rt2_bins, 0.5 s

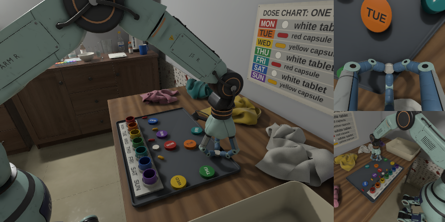R 544 -198 788, 0 0 -100, 97 -25 0, 19, tips 0 -19 132, 15 9 132, -14 8 132. Camera 157 -511 1220, 47 74 -48, 83 -56 -6

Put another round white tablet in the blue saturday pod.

0 112 134 149 128 128 128 247 128 128 128 128 128 128 128 128 128
